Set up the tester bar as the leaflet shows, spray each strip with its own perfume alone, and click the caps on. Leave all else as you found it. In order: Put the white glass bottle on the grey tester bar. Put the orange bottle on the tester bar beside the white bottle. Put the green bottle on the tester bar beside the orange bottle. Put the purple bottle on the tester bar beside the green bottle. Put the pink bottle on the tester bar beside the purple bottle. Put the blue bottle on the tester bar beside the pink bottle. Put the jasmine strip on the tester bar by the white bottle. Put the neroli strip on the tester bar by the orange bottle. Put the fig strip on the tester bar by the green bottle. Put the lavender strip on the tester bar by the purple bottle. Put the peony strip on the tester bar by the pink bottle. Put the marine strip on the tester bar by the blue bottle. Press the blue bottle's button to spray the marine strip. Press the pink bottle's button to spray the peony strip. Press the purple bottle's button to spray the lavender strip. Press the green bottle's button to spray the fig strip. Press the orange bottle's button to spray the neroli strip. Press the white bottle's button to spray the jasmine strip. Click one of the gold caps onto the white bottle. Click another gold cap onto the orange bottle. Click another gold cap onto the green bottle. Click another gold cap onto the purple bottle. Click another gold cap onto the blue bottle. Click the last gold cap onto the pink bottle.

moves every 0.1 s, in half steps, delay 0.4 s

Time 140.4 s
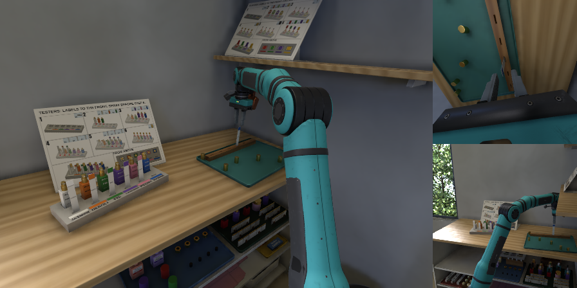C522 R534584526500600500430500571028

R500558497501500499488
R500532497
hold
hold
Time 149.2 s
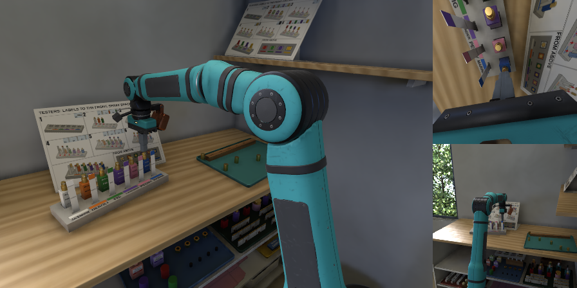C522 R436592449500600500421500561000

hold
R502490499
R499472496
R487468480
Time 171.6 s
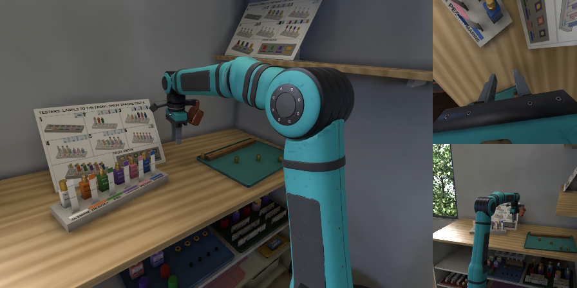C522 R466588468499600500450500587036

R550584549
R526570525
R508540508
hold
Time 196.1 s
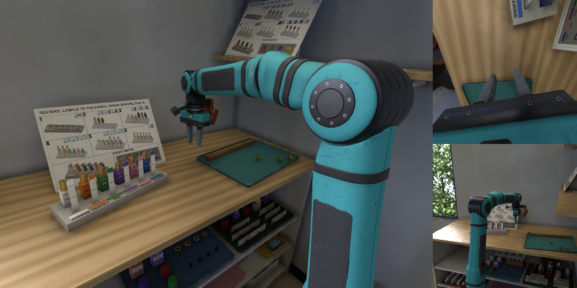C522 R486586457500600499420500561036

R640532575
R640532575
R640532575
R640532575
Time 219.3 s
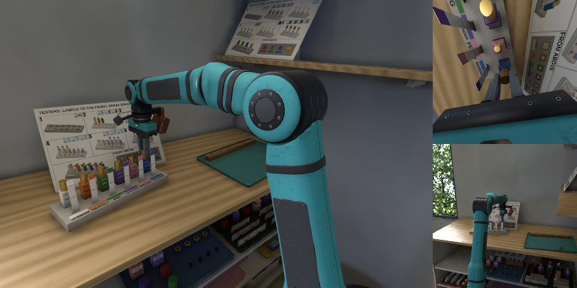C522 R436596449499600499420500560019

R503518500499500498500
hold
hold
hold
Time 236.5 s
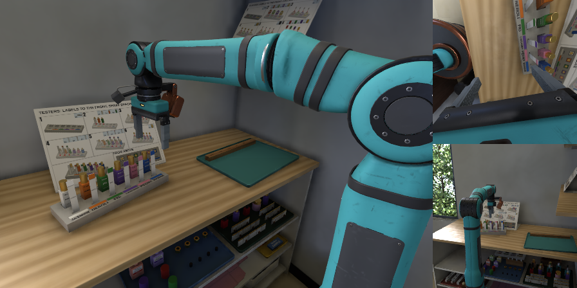C522 R455565409500600500421500561109

hold
hold
hold
hold
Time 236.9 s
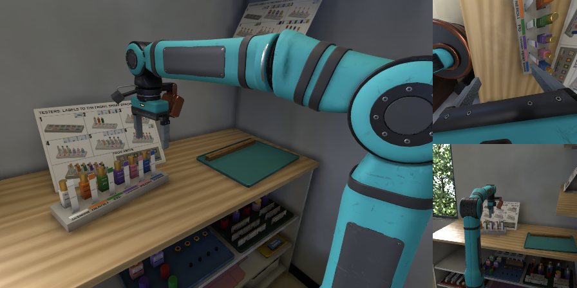C522 R455565409500600500421500561109

hold
hold
hold
hold
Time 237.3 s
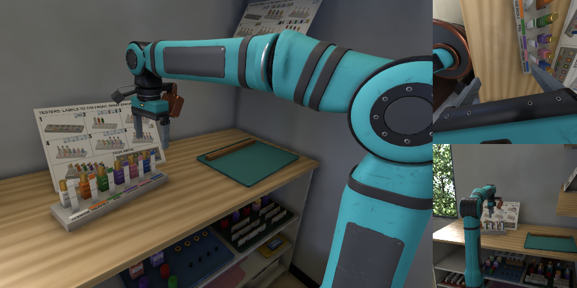C522 R455565409500600500421500561109

done
